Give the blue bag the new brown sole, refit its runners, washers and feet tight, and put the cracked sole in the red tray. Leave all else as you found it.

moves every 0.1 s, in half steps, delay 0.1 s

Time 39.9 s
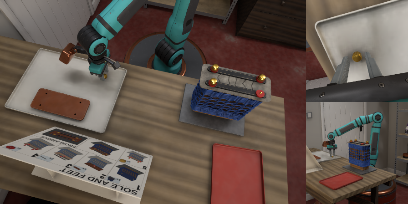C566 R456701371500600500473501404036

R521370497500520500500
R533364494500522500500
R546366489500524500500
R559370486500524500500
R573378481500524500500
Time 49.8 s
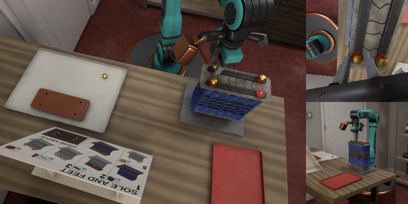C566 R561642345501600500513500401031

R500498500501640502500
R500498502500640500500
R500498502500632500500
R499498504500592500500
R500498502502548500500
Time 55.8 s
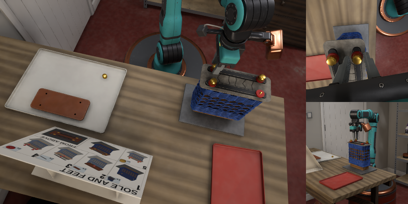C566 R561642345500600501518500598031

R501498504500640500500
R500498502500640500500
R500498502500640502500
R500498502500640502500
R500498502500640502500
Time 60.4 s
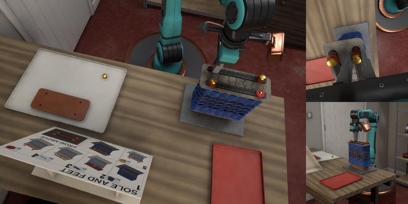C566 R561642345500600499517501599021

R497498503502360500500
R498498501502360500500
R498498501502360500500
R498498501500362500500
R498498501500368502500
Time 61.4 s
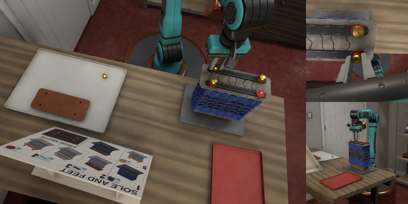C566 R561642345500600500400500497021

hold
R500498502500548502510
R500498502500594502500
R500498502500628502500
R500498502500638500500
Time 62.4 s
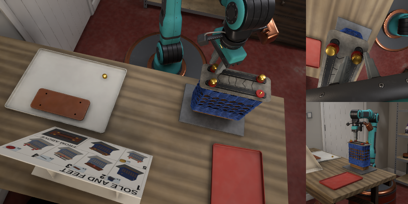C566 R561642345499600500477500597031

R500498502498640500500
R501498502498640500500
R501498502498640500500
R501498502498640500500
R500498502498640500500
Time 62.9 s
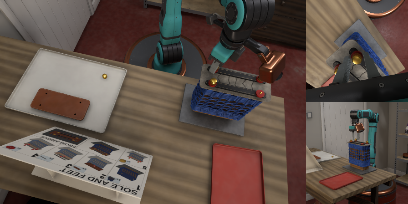C566 R561642345500600501573500569031

R499498504500638500500
R500498502500638500500
R500498502500640502500
R500498502500640502500
R500498502500640502500
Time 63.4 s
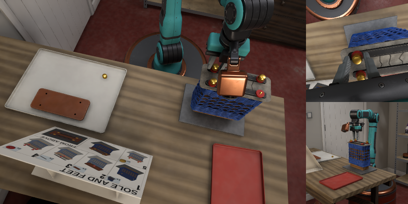C566 R561642345500600500596500472031

R501498502500640500500
R501498502500640500500
R501498502500640500500
R500498502501640502500
R500498502502640500500
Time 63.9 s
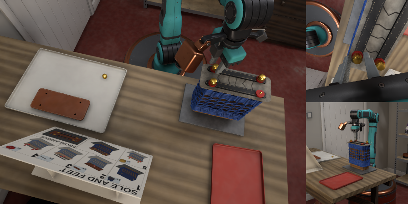C566 R561642345501600500533499406031

R500500502502640500500
R500498502500640500500
R500498502500640500500
R500498502500632500500
R500498502502592500500
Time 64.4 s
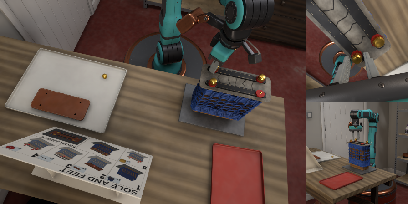C566 R561642345500600500435500424031

R501498502502548500500
hold
hold
R500498502
hold
R500498502500474500469
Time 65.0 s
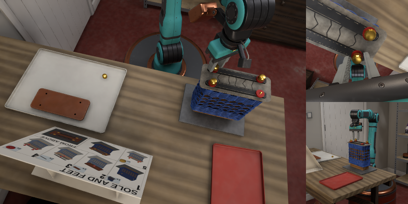C566 R561642345500600500410500457031

R500498502500430500500
R500498502500390500500
R500498502500368500500
R500498502500362500500
R500498502500360498500
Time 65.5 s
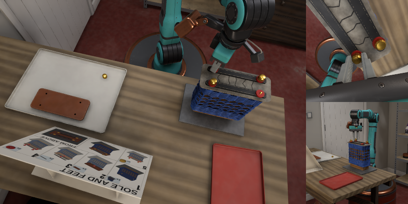C566 R561642345500600500453500412021

R501498502500360498500
R501498502500360498500
R501496502498360500500
R501496502498360500500
R501496504500360500500
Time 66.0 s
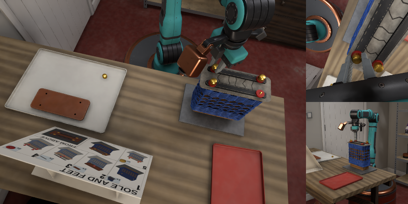C566 R561642345500600500553500415021

R501496504500360498500
R499496504500360498500
R499496504500360498500
R499496504500360498500
R499496504500360498500
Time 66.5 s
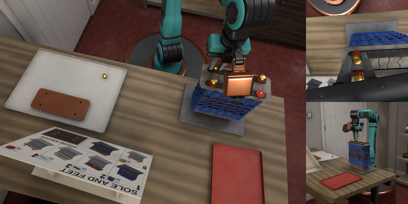C566 R561642344500600500600500493021

R499496504500360500500
R499496504500360500500
R499496504502360500500
R499494504502360500500
R499494504502360500500
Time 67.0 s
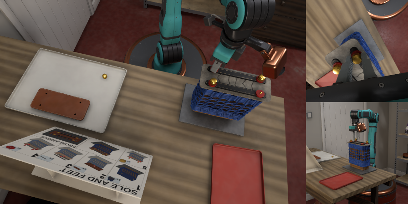C566 R561642345500600500547501588021

R499494504502360500500
R499494504502362500500
R499494504502360500500
R500494502502360500500
R500494502502360500500
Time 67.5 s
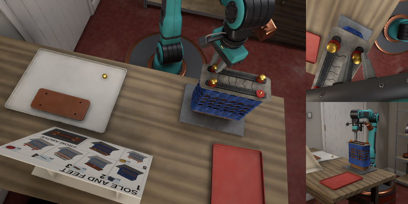C566 R561642345500600499447501585021

R500494502502360500500
R500496502500360500500
R500498502500386500500
R500498502500430502500
hold
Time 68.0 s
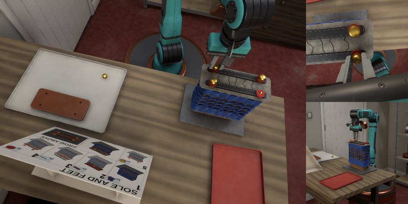C566 R561641345501600500400501510021

hold
hold
hold
R493474504500516500500
R477452509500538500500
R442450516500570500500
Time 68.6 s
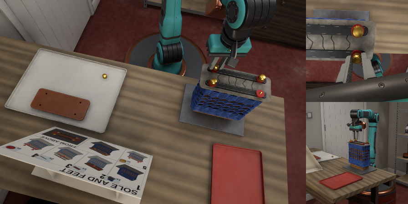C566 R561640345500600500400500499021

R406464528500598500500
R380484536500616500500
R367494539500626500500
R362502539500628502500
R360508539500630502500
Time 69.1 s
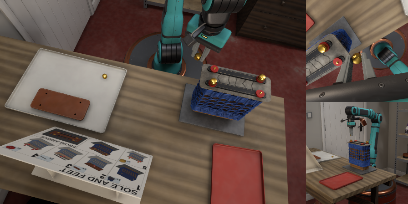C566 R542634350501600501423500563021

R362512539500630502500
R362514539500630502500
R362520539501630504500
R362526539501630504500
R365532538501630502500
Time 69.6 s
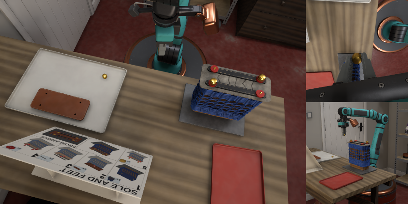C566 R513636357502600500508500600021

R367536539501630502500
R367542537501628502500
R369550537501628502500
R373560536501628502500
R378568535501630504500
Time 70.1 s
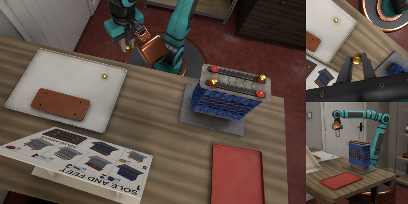C566 R484645364502600500587499550021

R386578533501630504500
R393590533501628502500
R404602529501628502500
R413612526501628502500
R427620521501630502500
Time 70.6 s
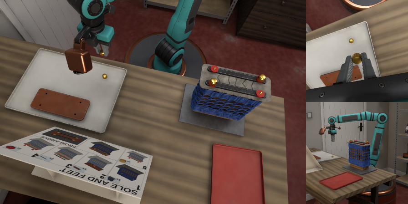C566 R460662371502600499590498457021

R440626518501628502500
R455632513501628502500
R468634511501624502500
R482622508501612502500
R491604504501590502500
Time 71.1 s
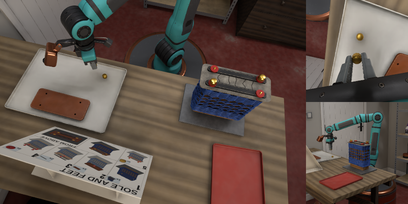C566 R447689374501600499517499401021

R497576503502558500500
R501550502
hold
R502508500
hold
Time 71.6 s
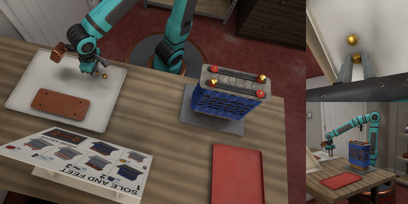C566 R446705374500600500475501403021

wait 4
R502498500
hold
R504498501
hold
hold
hold
R502498500500500500515
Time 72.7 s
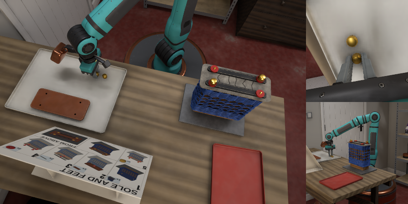C566 R446705374500600500475500403021

hold
hold
hold
R501492502
R501466502500504502500
R504434501500508502500
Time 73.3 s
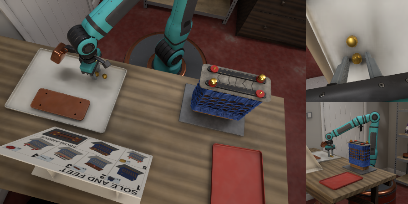C566 R446705374500600501475501403036

R511398499500516500500
R520378495500520500500
R530368489500522500500
R541366486500522500500
R554370481500524500500
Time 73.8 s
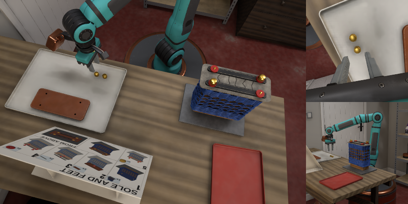C566 R449685373500600500464500407036

R566378475498524500500
R580388471498524500500
R589396467500524498500
R600406463500524498500
R607416459500524498500
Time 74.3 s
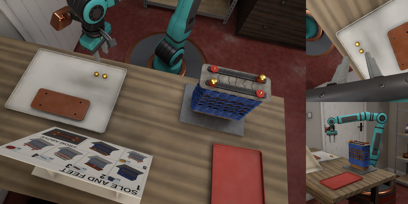C566 R461662368499600500450499413036

R614428457499524498500
R618438456499524498500
R623448455499524498500
R625454453499522498500
R626462449500522498500
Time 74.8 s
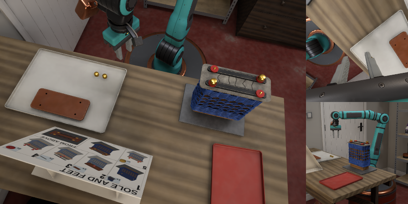C566 R487645358499600500434499425036

R628466450500522498500
R631472448499524498500
R632478451499524498500
R633482449499524496500
R633486449499524496500
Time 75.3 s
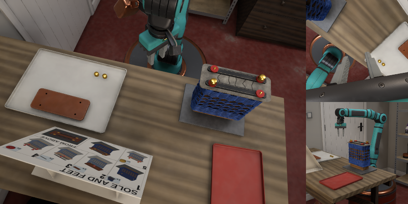C566 R514638348498600500421499438036

R633492449499524496500
R633494449499522498500
R630496450499522498500
R624500451500522498500
R605506459500518498500
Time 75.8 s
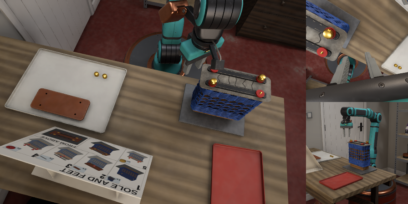C566 R542635337499600500412499453036

R582510469499514498500
R550510484
hold
R507502498
R502500499500500498500
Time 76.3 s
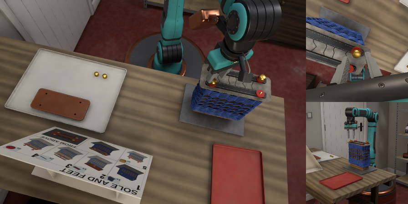C566 R558637331499600500408499462036

hold
hold
R500510502
R500522502
R500530502
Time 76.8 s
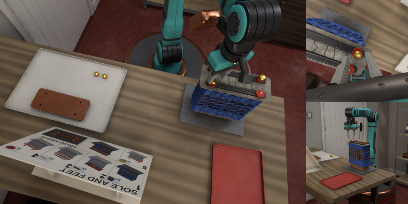C566 R558637331500600500407500462036

R500528502
hold
R500508502
hold
hold
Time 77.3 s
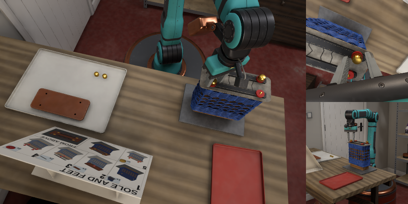C566 R558642331500600500408500462036

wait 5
R499496504
hold
hold
R500498502
hold
R500498502500492500464
R500498502500454500500
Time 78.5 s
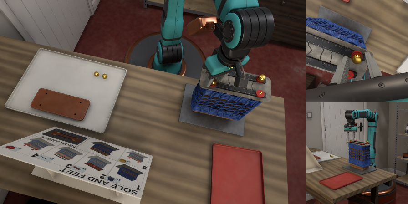C566 R558642331500600500408500462036

R500498502500410500500
R500498502500376500500
R500498502500364500500
R500498502498362500500
R500498502498360500500
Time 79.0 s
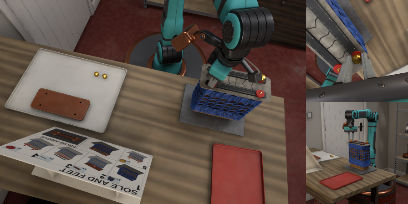C566 R558642331501600501439501421021

R500498502498360500500
R500498502498360501500
R500498502498360500500
R500498502498360500500
R500498502498360500500
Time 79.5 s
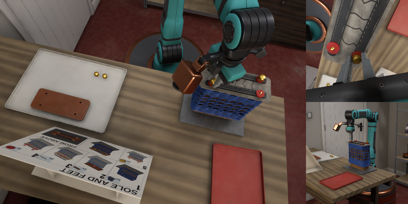C566 R558642331500600501548501412021

R500498502498360500500
R500498502499360498500
R500498502499360498500
R500498502500360498500
R500498502500360498500
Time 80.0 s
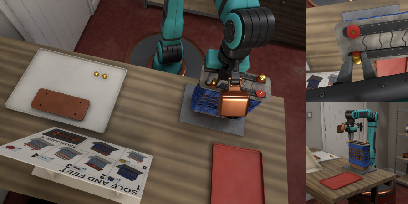C566 R558642331499600500600501497021

R500498502500360498500
R500498502500360498500
R500498502500360498500
R500498502500360498500
R500498502502360500500
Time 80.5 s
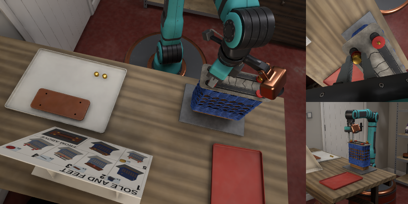C566 R558642331500600500552501585021

R500498502502360500500
R500498502502360500500
R500498502502360500500
R500498502502360500500
R500498502502360500500
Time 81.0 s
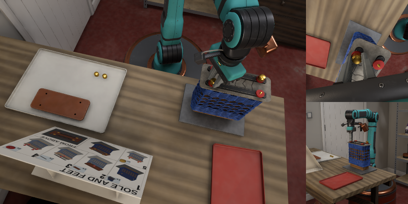C566 R558642331500600499452501588021

R500498502502362500500
R500498502500368500500
R500498502500406502500
hold
hold
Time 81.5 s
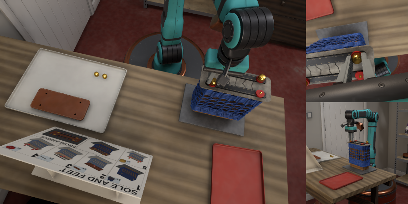C566 R558642331501600500401500510021

hold
hold
R500498502500546500510
R500498502500592500500
R500498502500628500500
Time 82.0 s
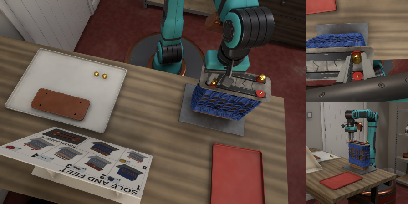C566 R558642331500600500400500509024

R500498502500638500500
R500498502500640500500
R500498502500640500500
R500498502500640500500
R500498502500640500500
